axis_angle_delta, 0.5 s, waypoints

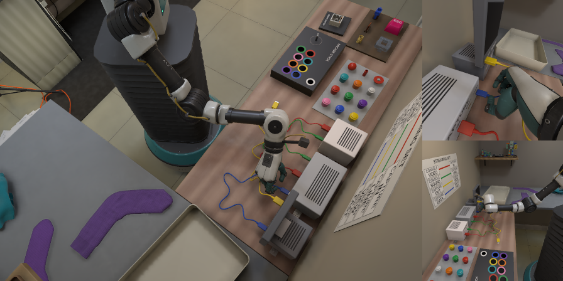R 514 -549 59, 37 -28 -89, -53 -85 5, 11, tips 17 28 106, 18 65 108, 7 44 74, -10 40 66, -21 39 59. Base. Camera 397 -821 1012, -12 40 -91, 99 10 -9

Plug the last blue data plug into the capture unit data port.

position: 0.4 -0.2 -3.0; rotation: -0.06 -0.97 0.22 6.5; thumb: 0.0 0.0 0.0; index: -0.1 0.0 0.0; middle: 0.0 0.0 0.0; ring: 0.0 0.0 0.0; little: 0.0 0.0 0.0
base: 0.0 0.0 0.0
